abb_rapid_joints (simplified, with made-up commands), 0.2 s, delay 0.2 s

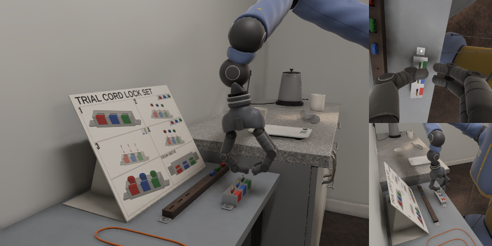R joints 119 6 -108 123 -61 29 6, 456 110 57, -20 -8 -98, -91 -36 21, 8, tips 0 -16 158, 15 14 160, -15 15 160. Torso joints 517. Camera 47 806 334, 67 -72 -18, -73 -69 1
MoveAbsJ [119.0,6.3,-107.6,123.4,-61.3,28.5,5.7], v10, fine, tool0;
g_MoveTo 7.5;
Set_thumb [0.0,-15.7,158.1];
Set_index [15.2,14.2,159.8];
Set_middle [-15.2,14.5,160.1];
Set_torso [516.5];

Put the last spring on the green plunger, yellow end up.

MoveAbsJ [117.2,7.0,-107.7,122.6,-61.3,29.8,9.5], v40, fine, tool0;
g_MoveTo 7.3;
Set_index [15.2,14.3,159.7];
Set_middle [-15.2,14.7,160.2];
